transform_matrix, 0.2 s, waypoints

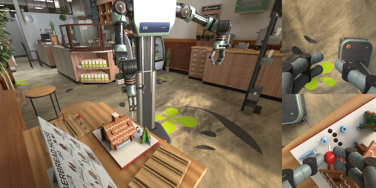R 489 -268 155, 0 2 -100, 100 -5 0, 13, tips 0 -15 145, 12 14 146, -12 14 146. L 350 381 332, 0 0 -100, -1 -100 0, 17, tips 0 18 146, 12 -17 147, -12 -17 146. Base. Camera 1146 -394 546, -88 24 -42, 27 96 -2
right matrix: 0.055 0.999 -0.003 0.489 0.998 -0.055 0.018 -0.268 0.017 -0.004 -1.000 0.155; gripper: 0.013; thumb: 0.000 -0.015 0.145; index: 0.012 0.014 0.146; middle: -0.012 0.014 0.146
left matrix: 1.000 -0.006 0.000 0.350 -0.006 -1.000 -0.002 0.381 0.000 0.002 -1.000 0.332; gripper: 0.017; thumb: 0.000 0.018 0.146; index: 0.012 -0.017 0.147; middle: -0.012 -0.017 0.146
base: 0.000 0.000 0.000

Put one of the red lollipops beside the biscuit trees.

right matrix: 0.029 0.998 0.055 0.525 1.000 -0.030 0.002 -0.245 0.003 0.055 -0.998 0.133; gripper: 0.000; thumb: 0.000 -0.005 0.141; index: 0.012 0.008 0.144; middle: -0.012 0.007 0.143
left matrix: 1.000 -0.005 0.004 0.350 -0.005 -1.000 -0.004 0.380 0.004 0.004 -1.000 0.332; gripper: 0.018; thumb: 0.000 0.019 0.146; index: 0.012 -0.017 0.146; middle: -0.012 -0.018 0.146
